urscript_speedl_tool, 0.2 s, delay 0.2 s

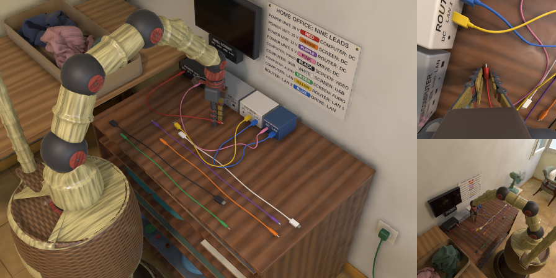R -3 1343 1439, 0 100 -1, -38 -1 -93, 21. Base. Camera 2063, -2 71 70, 100 2 0

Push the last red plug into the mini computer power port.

speedl(in_tool([-0.003, 0.001, -0.001, 0.03, -0.03, 0.00]), a=5)
rq_move(239)
set_base([0.000, 0.000, 0.00])
